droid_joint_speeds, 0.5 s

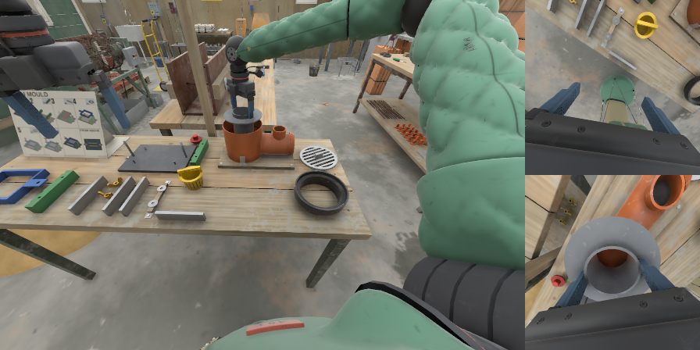R joints 120 31 -123 92 -64 74 -72, 849 -153 224, 0 0 -100, -86 -51 0, 89. L joints 123 56 -92 130 -60 97 -104, 520 200 387, 0 0 -100, 0 -100 0, 110. Torso joints 588. Camera 142 -23 550, 68 -21 -70, -29 -96 0

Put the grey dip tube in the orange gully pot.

[-0.06, -0.01, -0.01, 0.00, -0.05, -0.04, 0.04, 0.28, 0.00, 0.00, 0.00, 0.00, 0.00, 0.00, 0.00, 0.00, 0.001]
